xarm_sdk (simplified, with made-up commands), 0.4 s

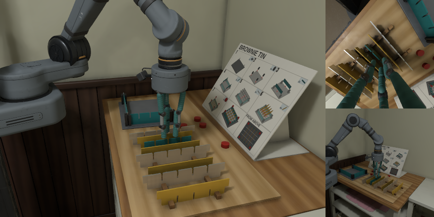R 391 -288 79, 0 1 -100, 31 95 1, 25. Base. Camera -9 -873 470, 50 77 -41, 84 -54 0
arm.set_servo_cartesian([391.0, -287.7, 79.0, 179.5, -0.4, 162.0])
arm.set_gripper_position(168)
base.move(0.0, 0.0, 0.0)

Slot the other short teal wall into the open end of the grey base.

arm.set_servo_cartesian([391.0, -287.0, 76.6, 179.7, -0.2, 161.9])
